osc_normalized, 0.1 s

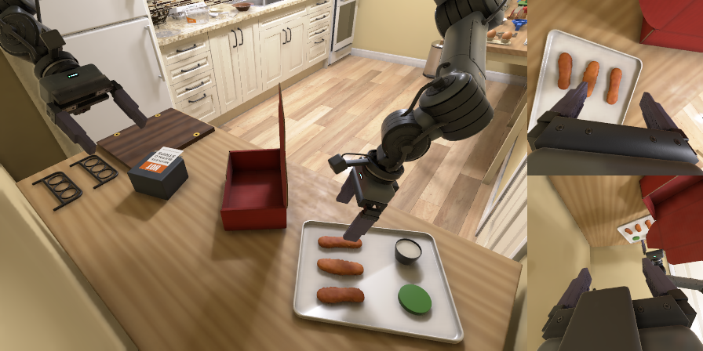R 515 -60 1177, 14 76 -64, -99 14 -5, 94. L 371 340 964, 10 -30 -95, -94 -34 1, 94. Base. Camera 809 366 1430, -69 -34 -64, -40 92 -6

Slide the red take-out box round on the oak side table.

[-0.005, 0.019, -0.041, -0.012, 0.081, -0.057, -1.00, 0.000, 0.000, 0.000, 0.000, 0.000, 0.000, -1.00, 0.000, 0.000, 0.000]
